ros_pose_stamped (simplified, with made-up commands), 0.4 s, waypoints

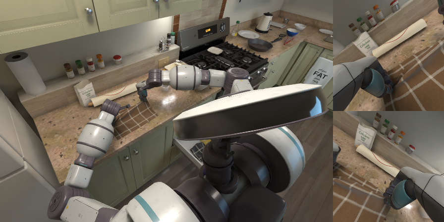R 798 -208 1004, 0 0 -100, 100 1 0, 0, tips 22 46 154, 31 61 155, 7 59 154. L 791 39 935, 0 0 -100, -100 -1 0, 0, tips 20 -48 154, 31 -62 155, 6 -61 154. Base. Camera 6 254 1796, 54 -46 -71, -62 -79 4
right_pose: {position: {x: 0.7983, y: -0.2083, z: 1.0037}, orientation: {x: -0.705, y: -0.710, z: 0.000, w: 0.003}}
right_gripper: {position: 0.0000}
right_thumb: {thumb_x: 0.0217, thumb_y: 0.0465, thumb_z: 0.1538}
right_index: {index_x: 0.0310, index_y: 0.0614, index_z: 0.1546}
right_middle: {middle_x: 0.0075, middle_y: 0.0588, middle_z: 0.1540}
left_pose: {position: {x: 0.7909, y: 0.0390, z: 0.9348}, orientation: {x: 0.711, y: -0.704, z: 0.001, w: 0.001}}
left_gripper: {position: 0.0000}
left_thumb: {thumb_x: 0.0199, thumb_y: -0.0482, thumb_z: 0.1536}
left_index: {index_x: 0.0305, index_y: -0.0622, index_z: 0.1548}
left_middle: {middle_x: 0.0065, middle_y: -0.0612, middle_z: 0.1542}
base: {forward: 0.0000, left: 0.0000, turn_left: 0.000}

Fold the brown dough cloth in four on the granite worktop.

right_pose: {position: {x: 0.7991, y: -0.2082, z: 1.0031}, orientation: {x: -0.705, y: -0.709, z: 0.001, w: 0.003}}
right_thumb: {thumb_x: 0.0262, thumb_y: 0.0835, thumb_z: 0.1371}
right_index: {index_x: 0.0276, index_y: 0.0373, index_z: 0.1431}
right_middle: {middle_x: 0.0068, middle_y: 0.0496, middle_z: 0.1485}
left_pose: {position: {x: 0.7920, y: 0.0423, z: 0.9452}, orientation: {x: 0.711, y: -0.703, z: 0.000, w: 0.000}}
left_thumb: {thumb_x: 0.0261, thumb_y: -0.0855, thumb_z: 0.1365}
left_index: {index_x: 0.0276, index_y: -0.0375, index_z: 0.1433}
left_middle: {middle_x: 0.0070, middle_y: -0.0498, middle_z: 0.1480}
base: {forward: -0.0001, left: -0.0002, turn_left: 0.000}
